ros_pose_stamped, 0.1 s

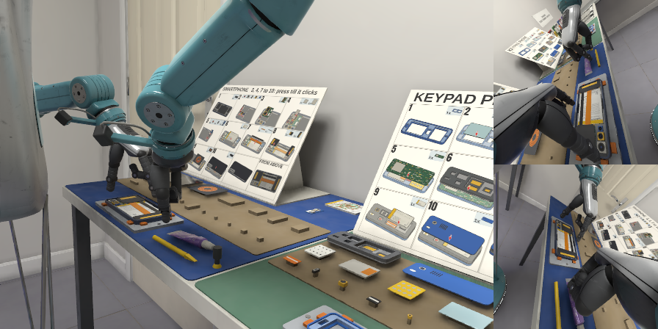R 312 -116 41, 0 0 -100, 57 82 0, 0, tips 22 44 81, 17 48 124, 6 44 74. L 332 80 42, 0 0 -100, -54 84 0, 65, tips 15 7 124, 15 -101 125, 6 -44 74. Base. Camera 24 -680 252, 61 77 -19, 78 -62 4
right_pose: {position: {x: 0.3119, y: -0.1157, z: 0.0413}, orientation: {x: -0.299, y: -0.954, z: 0.001, w: 0.001}}
right_gripper: {position: 0.0000}
right_thumb: {thumb_x: 0.0218, thumb_y: 0.0441, thumb_z: 0.0813}
right_index: {index_x: 0.0172, index_y: 0.0476, index_z: 0.1245}
right_middle: {middle_x: 0.0059, middle_y: 0.0437, middle_z: 0.0742}
left_pose: {position: {x: 0.3322, y: 0.0797, z: 0.0417}, orientation: {x: -0.284, y: 0.959, z: 0.000, w: 0.002}}
left_gripper: {position: 0.0647}
left_thumb: {thumb_x: 0.0153, thumb_y: 0.0073, thumb_z: 0.1245}
left_index: {index_x: 0.0155, index_y: -0.1010, index_z: 0.1250}
left_middle: {middle_x: 0.0061, middle_y: -0.0437, middle_z: 0.0745}
base: {forward: 0.0000, left: 0.0000, turn_left: 0.000}

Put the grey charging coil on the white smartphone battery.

right_pose: {position: {x: 0.3118, y: -0.0902, z: 0.0413}, orientation: {x: -0.299, y: -0.954, z: 0.000, w: 0.001}}
right_thumb: {thumb_x: 0.0208, thumb_y: 0.0441, thumb_z: 0.0803}
right_index: {index_x: 0.0170, index_y: 0.0474, index_z: 0.1246}
right_middle: {middle_x: 0.0057, middle_y: 0.0435, middle_z: 0.0743}
left_pose: {position: {x: 0.3775, y: 0.0856, z: 0.0447}, orientation: {x: -0.229, y: 0.973, z: 0.000, w: 0.002}}
left_gripper: {position: 0.0641}
left_thumb: {thumb_x: 0.0152, thumb_y: 0.0065, thumb_z: 0.1247}
left_index: {index_x: 0.0154, index_y: -0.1004, index_z: 0.1252}
left_middle: {middle_x: 0.0061, middle_y: -0.0435, middle_z: 0.0747}
base: {forward: -0.0001, left: 0.0000, turn_left: 0.000}
